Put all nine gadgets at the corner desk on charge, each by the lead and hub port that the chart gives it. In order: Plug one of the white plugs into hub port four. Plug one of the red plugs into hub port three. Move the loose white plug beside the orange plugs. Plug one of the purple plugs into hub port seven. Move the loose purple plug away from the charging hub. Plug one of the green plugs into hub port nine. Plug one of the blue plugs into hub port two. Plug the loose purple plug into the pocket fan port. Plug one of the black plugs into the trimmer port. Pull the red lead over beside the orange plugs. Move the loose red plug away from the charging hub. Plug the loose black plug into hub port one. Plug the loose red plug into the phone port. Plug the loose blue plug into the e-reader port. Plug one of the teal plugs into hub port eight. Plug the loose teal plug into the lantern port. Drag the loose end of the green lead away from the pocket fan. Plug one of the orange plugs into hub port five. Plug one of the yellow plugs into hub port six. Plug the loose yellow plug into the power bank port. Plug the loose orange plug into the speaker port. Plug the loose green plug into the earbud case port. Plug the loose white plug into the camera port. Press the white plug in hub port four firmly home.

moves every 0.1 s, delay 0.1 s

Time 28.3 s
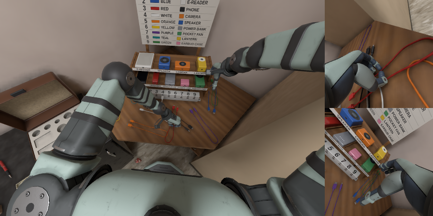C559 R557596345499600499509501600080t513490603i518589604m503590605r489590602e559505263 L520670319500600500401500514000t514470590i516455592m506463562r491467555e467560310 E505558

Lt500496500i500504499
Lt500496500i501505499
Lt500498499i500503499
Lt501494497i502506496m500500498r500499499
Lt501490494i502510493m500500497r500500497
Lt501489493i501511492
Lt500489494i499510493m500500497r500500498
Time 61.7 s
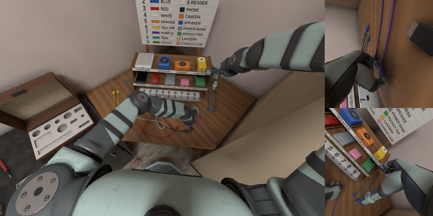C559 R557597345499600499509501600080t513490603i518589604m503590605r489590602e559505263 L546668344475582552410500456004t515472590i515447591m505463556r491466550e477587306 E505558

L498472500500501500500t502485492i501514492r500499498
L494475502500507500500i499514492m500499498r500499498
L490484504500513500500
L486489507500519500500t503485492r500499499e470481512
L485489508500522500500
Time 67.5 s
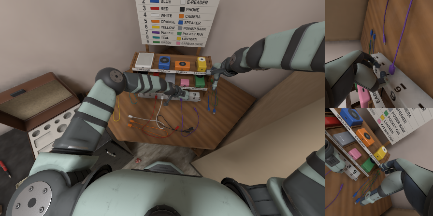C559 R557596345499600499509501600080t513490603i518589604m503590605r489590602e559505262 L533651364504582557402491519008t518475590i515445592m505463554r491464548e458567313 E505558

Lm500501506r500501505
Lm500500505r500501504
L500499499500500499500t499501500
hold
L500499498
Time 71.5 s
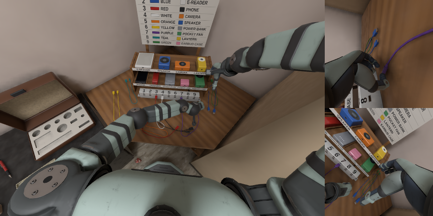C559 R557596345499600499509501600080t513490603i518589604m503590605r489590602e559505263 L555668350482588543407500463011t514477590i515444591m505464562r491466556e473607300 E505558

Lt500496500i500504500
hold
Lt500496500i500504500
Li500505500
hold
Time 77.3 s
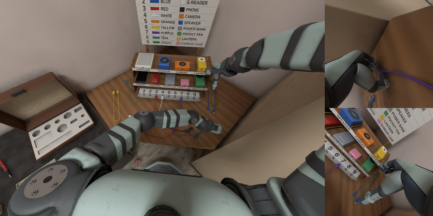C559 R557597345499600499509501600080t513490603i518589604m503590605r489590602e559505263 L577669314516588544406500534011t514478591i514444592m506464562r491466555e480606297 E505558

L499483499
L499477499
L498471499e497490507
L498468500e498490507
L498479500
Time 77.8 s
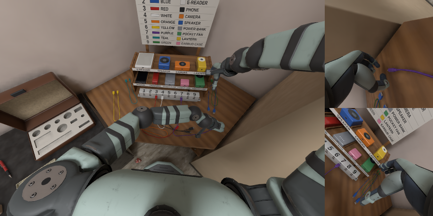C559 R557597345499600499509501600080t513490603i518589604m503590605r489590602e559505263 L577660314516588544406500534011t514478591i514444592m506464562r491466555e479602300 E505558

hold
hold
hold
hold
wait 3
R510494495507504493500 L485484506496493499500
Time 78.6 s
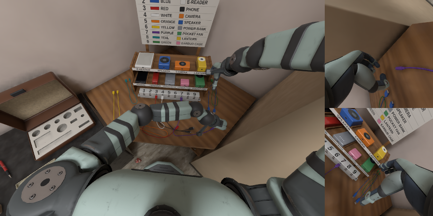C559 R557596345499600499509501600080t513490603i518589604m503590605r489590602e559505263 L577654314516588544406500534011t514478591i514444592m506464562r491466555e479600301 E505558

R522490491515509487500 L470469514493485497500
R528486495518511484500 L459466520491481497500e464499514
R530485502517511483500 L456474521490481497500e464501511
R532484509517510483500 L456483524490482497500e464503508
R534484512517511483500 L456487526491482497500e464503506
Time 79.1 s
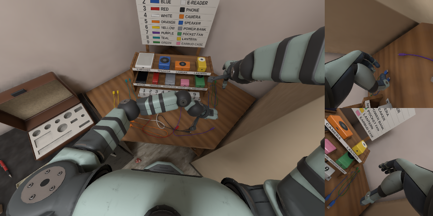C559 R572591346525594523521472594080t513490603i518589604m503590605r489590602e551503260 L560642323509593535401508507011t514478591i514444592m506464562r491466555e466600307 E505558

R531481511517511484500e485511518 L456488524490482497500e466502504
R526480508516510485500e495511519 L457486522490482497500e468499503
R516487503510506490500e500508514 L459482521490482498500e473495503
R505495500504502496500 L465480518491483498500
L479486510495489499500
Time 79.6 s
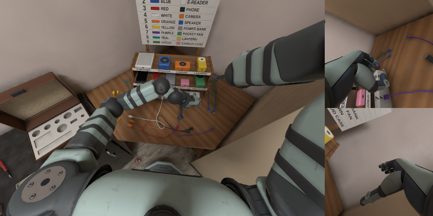C559 R585582350549578538525445580080t513490603i518589604m503590605r489590602e544508266 L538635334506598520404511472011t514478591i514444592m506464562r491466555e448600308 E505558

L493495503
L500499500500500500500
hold
hold
hold
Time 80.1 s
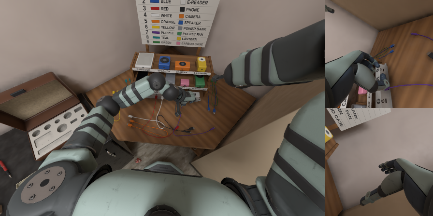C559 R585583351550578539525445580080t513490603i518589604m503590605r489590602e544508267 L534632336505598517407511466011t514478591i514444592m506464562r491466555e444598309 E505558

hold
R499499498
R499498497
hold
L500499499
hold
L500499499
B500499503
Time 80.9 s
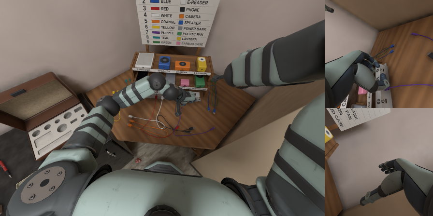C559 R585582350550578539525445580080t513490603i518589604m503590605r489590602e544508266 L534632336505598517406511466011t514478591i514444592m506464562r491466555e445598309 E505558

B500498510
B501495521
B501492533
B501489545
B502487555
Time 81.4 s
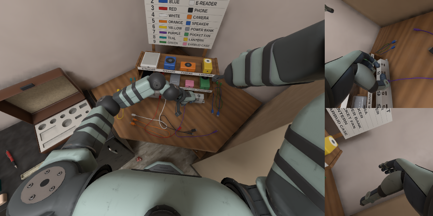C559 R585582350550578539525445580080t513490603i518589604m503590605r489590602e544508265 L535632336505598517406511466011t514478591i514444592m506464562r491466555e446598310 E505558

B503485563
B503484569
B503483574
B503482579
B503481581
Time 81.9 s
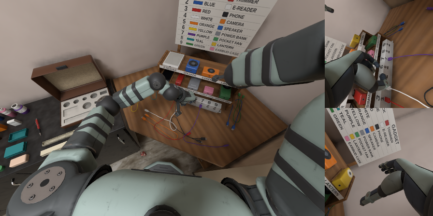C559 R585582350550578539525445580080t513490603i518589604m503590605r489590602e544508265 L534632336505598517406511466011t514478591i514444592m506464562r491466555e446598311 E505558

B503481581
B503482579
B503483575
B503484570
B503485565
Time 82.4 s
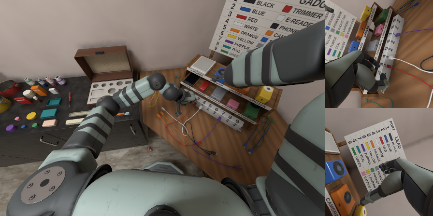C559 R585582350550578539525445580080t513490603i518589604m503590605r489590602e544508265 L534632336505598517406511466011t514478591i514444592m506464562r491466555e446598311 E505558

B502487556
B501489547
B501491537
B501494526
B500497513
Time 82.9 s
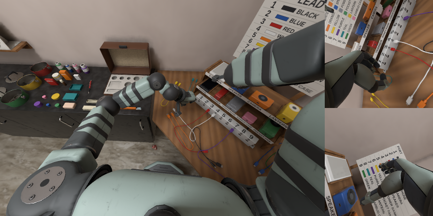C559 R585582350550578539525445580080t513490603i518589604m503590605r489590602e544508266 L534632336505598517406511466011t514478591i514444592m506464562r491466555e445598310 E505558

hold
hold
hold
hold
hold
R500500499 L500500499
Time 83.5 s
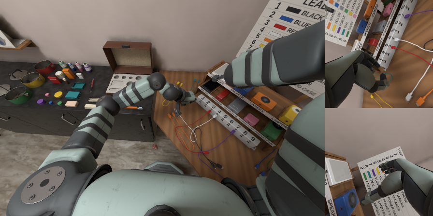C559 R585582350550578539525445580080t513490603i518589604m503590605r489590602e544508266 L534632336505598517406511466011t514478591i514444592m506464562r491466555e445598309 E505558

R500504499e500506502 L500504499e500505500
R499512498e500515502 L499513499e500514500
R499520499e500522503 L499521499e500521500
R500524499e501524504 L499523499e500523500
R500523499e501523503 L500522499e500522500
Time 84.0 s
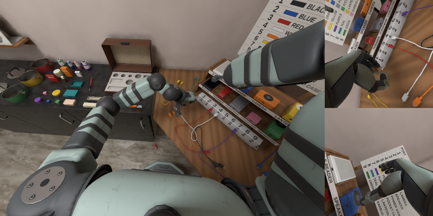C559 R585583350550578539525445580080t513490603i518589604m503590605r489590602e544507267 L534633337505598517406511466011t514478591i514444592m506464562r491466555e445597309 E505558

R500517499e501521499 L500517499e501519501
R499508499 L500508499
hold
hold
R500500498
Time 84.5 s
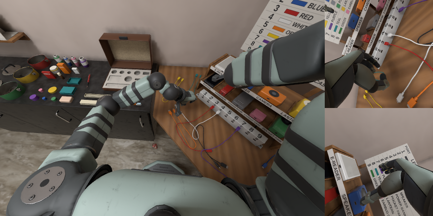C559 R585582350550578539525445580080t513490603i518589604m503590605r489590602e544508266 L534632337505598517406511466011t514478591i514444592m506464562r491466555e445598309 E505558

hold
E499500
E486498
E459493
E425487
E396482
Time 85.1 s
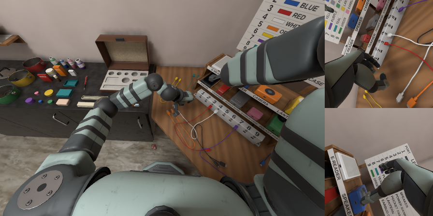C558 R579583354547578541520445581080t513490603i518589604m503590605r489590602e542508268 L529633338504598517408511461011t514478591i514444592m506464562r491466555e441598306 E502558

E382480
E386481
E409485
E444490
hold
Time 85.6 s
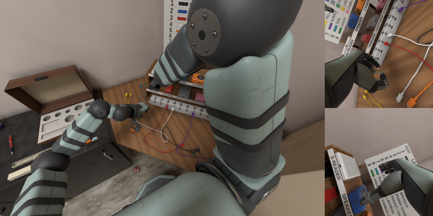C553 R503584376519578560475445579080t513490603i518589604m503590605r489590602e516510283 L469634336495598517442511419011t514478591i514444592m506464562r491466555e410600262 E471553

hold
hold
hold
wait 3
Ri499500500m500493500r500498500
Ri497500500m500474495r500479500
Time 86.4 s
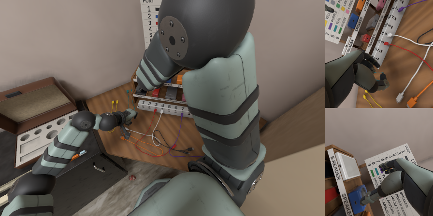C552 R489585375513578561468445577080t513490603i518589604m503590605r489590602e511510284 L459635332493598516450511414011t514478591i514444592m506464562r491466555e408600253 E465552

Ri496500500m501455478r501453487
Ri496500500m502455461r502449465
Rm501472463r502465454
Rr501488467
Rr501498484
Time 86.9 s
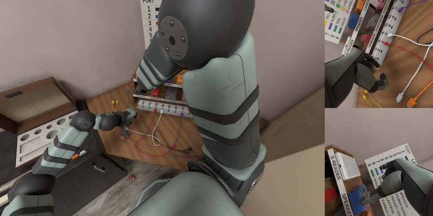C552 R489585375513578561468445577060t513490603i513588604m505537567r491534565e511510284 L459635332493598516450511414011t514478591i514444592m506464562r491466555e408601253 E465552

Rm500500497r500500495
R504497501501500500500t500502501i500498501
R516491509505502501500t500505501i500494501
R532484518510503502500t500508501i500491498
R545481523514504501500t500510497i500490493
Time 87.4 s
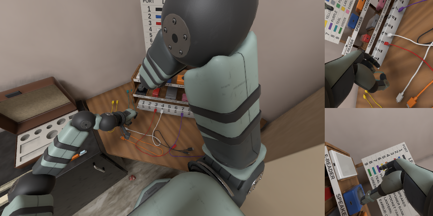C552 R493582378513575565469441575056t513492604i513583605m505537562r491534556e512510285 L459635332493598517450511414011t514478591i514444592m506464562r491466555e408601254 E465552

R554481524515504499500t500510493i500490488
R559483519515504496500i500491488
R561486513515504493500i500491492
R563489505514504491500t495495494i501490497
R563494499512503489500t497495491i501490499
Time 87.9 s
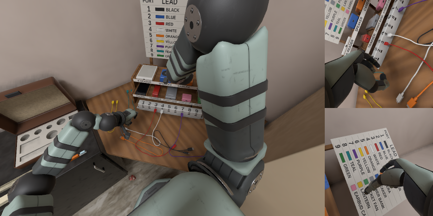C552 R523573389522554581470425559030t514509607i513567592m505537562r491534556e519510293 L459635332493598516450511414011t514478591i514444592m506464562r491466555e407601253 E465552

R563500494510503487500t499499488i501495500
R564506490508503486500t500504491i501495500
R562511486506502485500t500508494
R558514484504501484500t500510496i500497500
R558518484502502484500t501511498
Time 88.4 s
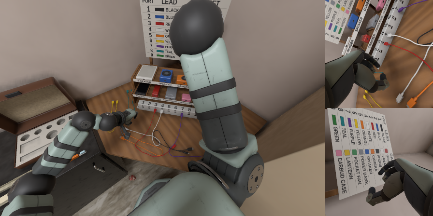C552 R556576385537534587453426549024t513511591i515558591m505537562r491534556e515519305 L459635332493598516450511414011t514478591i514444592m506464562r491466555e407601254 E465552

R561522485500502485500t501509500
R562524487498501486500t500504499i501493498m500500499r500500499
R560525493496500486500t500497500i500499500m501500500r501500500
R558525502494497487500t500499500r501500500
R551522507494496490500t501503500m500500501r500500501
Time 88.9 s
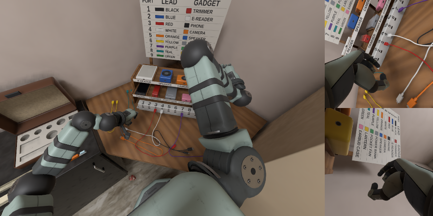C552 R588588380545526585436443551014t513519590i515554591m505537562r492534555e525542328 L459635332493598517450511414011t514478591i514444592m506464562r491466555e407601253 E465552

R531512505496497494500t501508498i501494497m500500499r500500499
R510503500t500501500i500501500m499500500r499500500
Rt500501500i500501500
Rt500499501i499504502m500500501
hold
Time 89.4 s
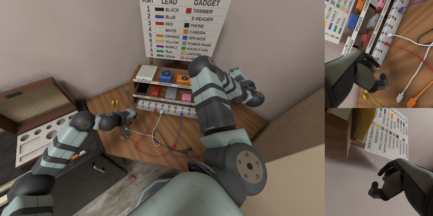C552 R599593382544527586430450551011t514522590i515555591m505537562r491534555e534556335 L458635332493598517450511414011t514478591i514444592m506464562r491466555e407601253 E465552

hold
R501500500
hold
R499499499
hold
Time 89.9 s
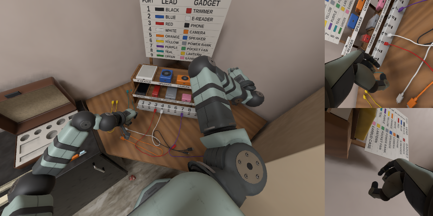C552 R599593382544527586430450551011t514523590i514556592m505536562r491534555e534557334 L458635332493598516450511414011t514478591i514444592m506464562r491466555e407601253 E465552

hold
R502501501499499500500
R515512511492496498500
R528526522485491496500
R529540529480489497500
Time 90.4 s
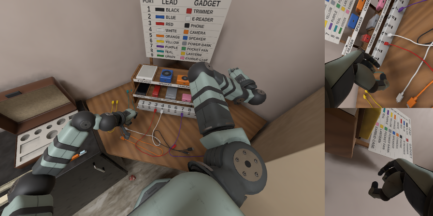C552 R603597386541533585427456552011t514523590i514556592m505536562r491534555e535563336 L459635332493598517450511414011t514478591i514444592m506464562r491466555e407601254 E465552

R523549530476489498500
R513555524474489498500
R506559517474490498500
R502562509474491497500
R501562503475491496500
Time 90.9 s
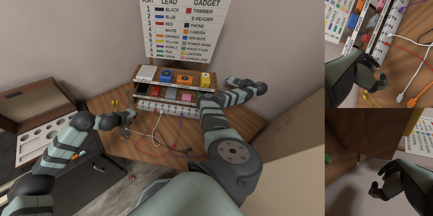C552 R611625398527566570415482550011t514523590i514556592m505536562r491534555e551599332 L458635332493598516450511414011t514478591i514444592m506464562r491466555e407601253 E465552

R501553497480491496500
R500539494485492497500
R499520495492495498500
R498506496
hold
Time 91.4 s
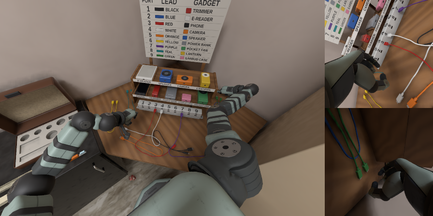C552 R611647397523582552409500541011t514523590i514556592m505536562r491534555e564609324 L458635332493598516450511414011t514478591i514444592m506464562r491466555e407601253 E465552

R499498499
hold
hold
hold
hold
R499497498
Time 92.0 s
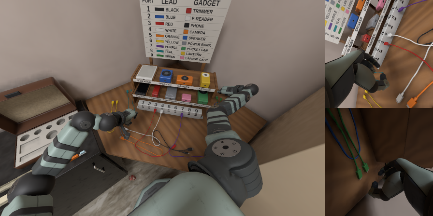C552 R612647397523582552409500541011t514523590i514556592m505536562r491534555e564609324 L458635332493598516450511414011t514478591i514444592m506464562r491466555e407601253 E465552

hold
R499497498
R499498499
hold
hold
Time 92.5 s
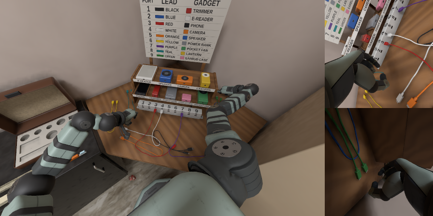C552 R611646397523582552409500541011t514523590i514556592m505536562r491534555e563609324 L458635332493598516450511414011t514478591i514444592m506464562r491466555e407601253 E465552

R502512493500502500500
R504525488500504500500
R503525490
R501517495
R500510498
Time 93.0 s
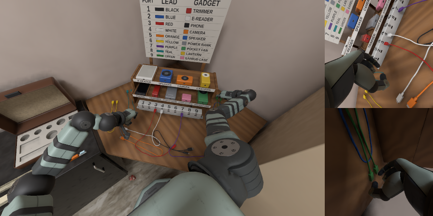C552 R613655394525582551410500544011t514523590i514556592m505536562r491534555e563613322 L458635332493598516450511414011t514478591i514444592m506464562r491466555e407601253 E465552

R501506498
R505501496
R508499494
R509500494
R508500494
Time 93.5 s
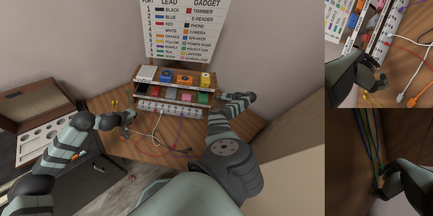C552 R615658393525582551410500544011t514523590i514556592m505536562r491534555e565613321 L458635332493598516450511414011t514478591i514444592m506464562r491466555e407601253 E465552

R505501496
R501503498t500502500
Rt500505500
hold
hold
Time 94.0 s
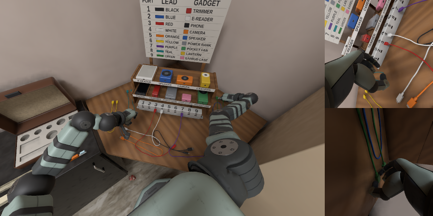C552 R617659392525582551410500544009t514525590i514557592m505536562r491534555e567613320 L458635332493598516450511414011t514478591i514444592m506464562r491466555e407601253 E465552

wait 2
Rt500501500
Rt500501500
hold
Rt500501500
hold
Rt500501500
hold
Rt500498500i500498500
Rt500499499i500497499m500500498r500500498
Rm500500497
Rr500500497
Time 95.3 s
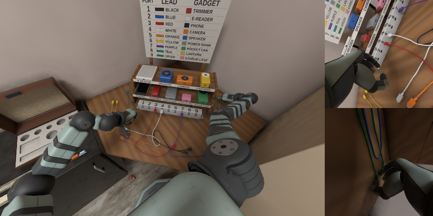C552 R617659392525582551410500544005t514528590i514556592m505536562r491534555e567613320 L458635332493598516450511414011t514478591i514444592m506464562r491466555e407601253 E465552

Ri500498500m500500497
Rr500501498
Rt500501500i500498500m500500498r500501498
Rm500500498
hold
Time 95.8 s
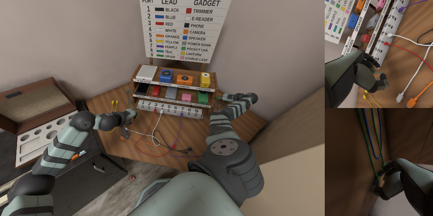C552 R617659392525582551410500544004t514528590i515553591m505537558r491535552e567613320 L458635332493598516450511414011t514478591i514444592m506464562r491466555e407601253 E465552

hold
R500499498
Rt500501500m500500501
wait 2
R500494499
R500487499
R500476499t500502500
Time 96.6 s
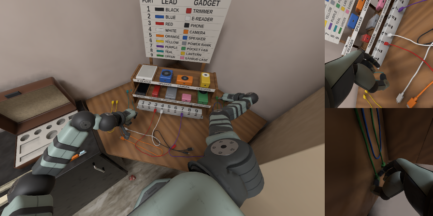C552 R617658392525582551410500544003t514529590i515553591m505537557r491535551e567613320 L458635332493598516450511414011t514478591i514444592m506464562r491466555e407601253 E465552

R500471497500501499500
R503477489500504499500i500498499
R506488480500508500500
R510499472501512501500
R511506469501513500500
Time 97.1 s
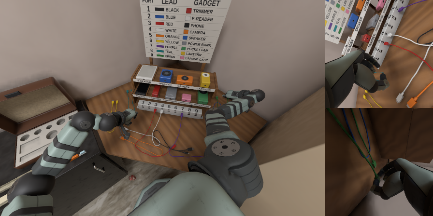C552 R619648387530582549414500552003t514529590i515553591m505537557r491535551e562612323 L458635332493598516450511414011t514478591i514444592m506464562r491466555e407601253 E465552

R509510473500510500500
R507511481499507500500
R504514489i500498500
R501516495
R500513499
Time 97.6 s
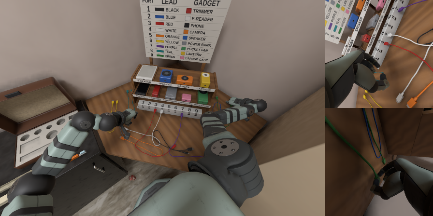C552 R623655376536582544422500563003t514529590i515552591m505537557r491535551e557618321 L458635332493598516450511414011t514478591i514444592m506464562r491466555e407601253 E465552

R499509499
R500504499
R499502499
hold
hold
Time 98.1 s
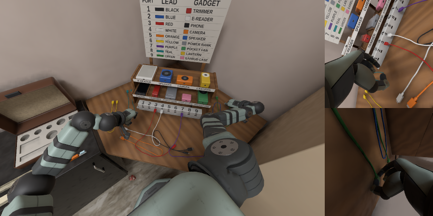C552 R623659377536582544422501563002t514529590i515552592m505537557r491535551e558619320 L458635332493598516450511414011t514478591i514444592m506464562r491466555e407601253 E465552

Rt501502499
hold
hold
Rt500501500i500499500
Rt499499500i500501500
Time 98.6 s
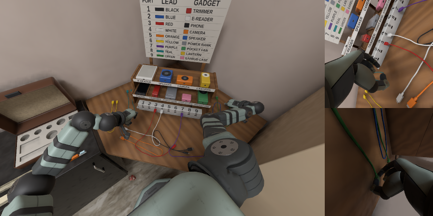C552 R623659377536582544422501563002t515529590i515552592m505537557r491535551e558619320 L458635332493598516450511414011t514478591i514444592m506464562r491466555e407601253 E465552

hold
Rt500498500i500501500
Rt500498500i500501500
Rt500496500i499503500
Rt500494501i500505500m500500501r500500501
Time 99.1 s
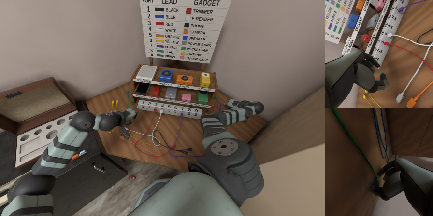C552 R623659377536582544422501563005t514527590i515554592m505537557r491535551e558619320 L458635332493598516450511414011t514478591i514444592m506464562r491466555e407601253 E465552

Rm500500503r500499503
Rt500496500i500502500m500500504r500499504
hold
Rm500500502
Rr500500501
Rm500500501
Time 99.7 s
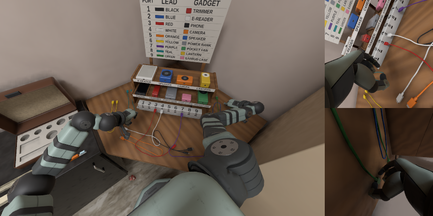C552 R623659377536582544422501563013t514521590i514558592m505536562r491534555e558619320 L458635332493598516450511414011t514478591i514444592m506464562r491466555e407601253 E465552

hold
R500494499
R500489499
R500482498
R500476498
R500470499
R500468499
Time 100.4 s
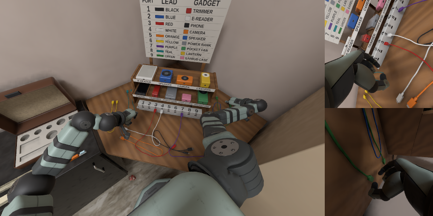C552 R623652376536582544422500563013t514521590i514558592m505536562r491534555e557617321 L458635332493598516450511414011t514478591i514444592m506464562r491466555e407601253 E465552

R500478499
hold
hold
hold
hold
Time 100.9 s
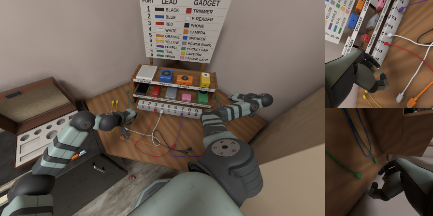C552 R623644377536582544422501563013t514521590i514558592m505536562r491534555e557615322 L458635332493598516450511414011t514478591i514444592m506464562r491466555e407601253 E465552

R493500507501495500500t500498500i500501500
R485501517501488500500
R479502525500483500500
R477504529500481500500
R476505530501480500500
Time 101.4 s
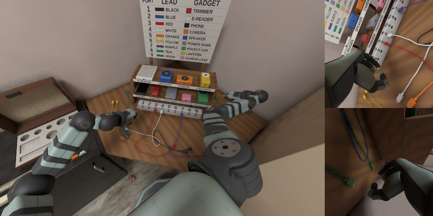C552 R616645385528582550412500548015t514519590i514559592m505536562r491534555e559613323 L458635332493598516450511414011t514478591i514444592m506464562r491466555e407601253 E465552

R477505529501481500500
R481504524500484500500
R486503518500488500500
R492501509501493500500
hold
